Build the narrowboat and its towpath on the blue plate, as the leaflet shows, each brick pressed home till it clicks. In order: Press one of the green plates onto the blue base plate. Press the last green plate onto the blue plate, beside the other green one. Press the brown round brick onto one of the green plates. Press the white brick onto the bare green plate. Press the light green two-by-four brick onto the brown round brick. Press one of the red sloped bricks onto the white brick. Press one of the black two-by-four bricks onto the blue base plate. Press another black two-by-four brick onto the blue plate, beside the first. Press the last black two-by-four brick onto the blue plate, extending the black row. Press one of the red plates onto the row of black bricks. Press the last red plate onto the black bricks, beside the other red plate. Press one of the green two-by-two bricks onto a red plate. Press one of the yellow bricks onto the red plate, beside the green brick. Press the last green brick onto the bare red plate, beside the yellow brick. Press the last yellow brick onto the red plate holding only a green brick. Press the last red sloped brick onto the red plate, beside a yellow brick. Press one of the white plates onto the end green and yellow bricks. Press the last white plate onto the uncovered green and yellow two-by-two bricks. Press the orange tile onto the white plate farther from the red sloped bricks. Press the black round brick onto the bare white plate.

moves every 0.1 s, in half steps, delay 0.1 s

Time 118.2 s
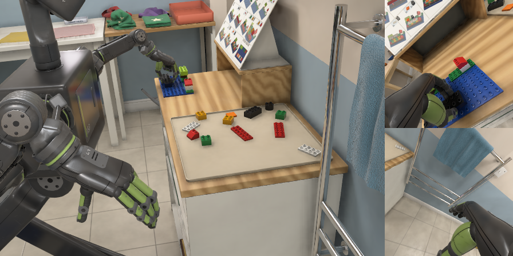C528 R463613384500600500600500500096t515488623i521606624m504606625r487607622l472604602e386614366 L467664671501600501401501486025t515474624i524434625m506434625r490457556l478458551e389628620

L497504500
Lt504459481i497523491
L500506503
L503506503
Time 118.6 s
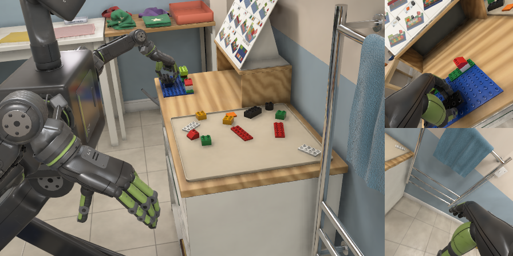C528 R463613385500600500600500500096t515488623i521606624m504606625r487607622l472604602e386614366 L467664671501600501401501486025t515474624i524434625m506434625r490457556l478458551e388628620

L504508502
L504514502e503510497
L500522500
L499532501
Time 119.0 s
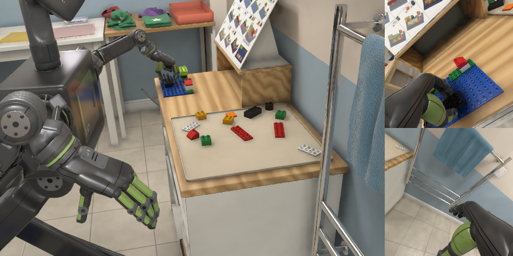C528 R463613384500600500600500500096t515488623i521606624m504606625r487607622l472604602e386614366 L467664671501600501401501486025t515474624i524435625m506435625r490457556l478458551e389628620

L499538501
L499536501t505458481i497521493
L496530501498500504500
L497516503
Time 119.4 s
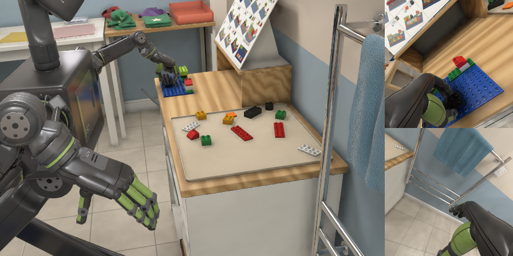C528 R463613384500600500600500500096t515488623i521606624m504606625r487607622l472604602e387614366 L468666671502600502401502485025t514475624i524436625m506436624r490457556l478458551e389629620

L497502503
L499500501
L499500501
hold
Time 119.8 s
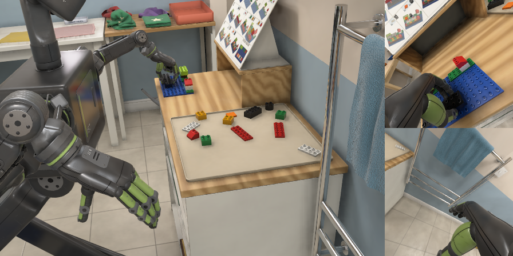C528 R463613385500600500600500500096t515488623i521606624m504606625r487607622l472604602e386614366 L468665671500600501401501486025t515475624i524435625m506435624r490457556l478458551e389628620

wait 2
Lt504467488i497516495m500515495
L501498499t501488497i499505498m500505498
L501496499t500501500i500499500m500499500
L501492499t500503500i501497500m499497500
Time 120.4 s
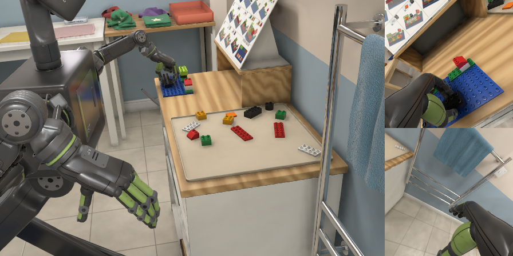C528 R463613385500600500600500500096t515488623i521606624m504606625r487607622l472604602e386614366 L467665671500600501401501486026t515476624i523435625m506435624r490457556l478458551e389628620

L501470499t500504500i500495500m500495500
L504448496500498500500t500509499i500489500m500487500r500502504l500502504
L518432475500488500500t500507500i500491500m501491501l500501503e500492503
L532432452499476501500t500503500r500502506l501502505
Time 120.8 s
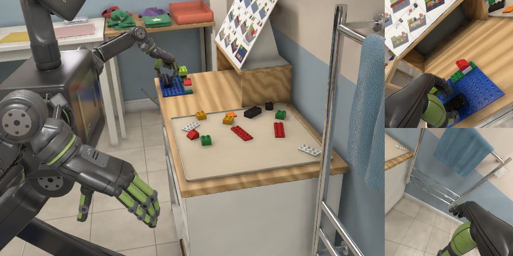C528 R463613385500600500600500500096t515488623i521606624m504606625r487607622l472604602e386614366 L468658671500600501401501484043t514484624i524426625m506425625r490458558l478459553e389626621

L546450429499466501500l500500503
L557476414499458501500t501498500r500500504l500500503e496492501
L561494407497452500500r500500502l500500502e507494505
L561498407496446498500r500500502e521488511
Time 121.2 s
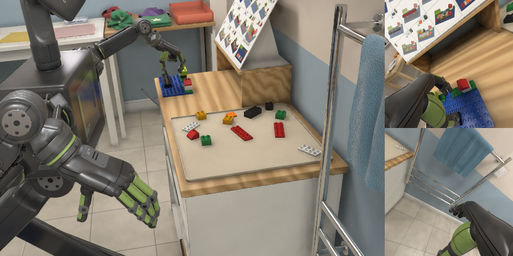C528 R463613385500600500600500500096t515488623i521606624m504606625r487607622l472604602e387614366 L476649657500600501407500462047t515485624i524423625m506423625r490459563l478460557e388625621

L560498408496442498500r500500502l501500501e542474519
L561498407497438500500l501500501
L560498405499436499500
L560500405499434499500l500501501
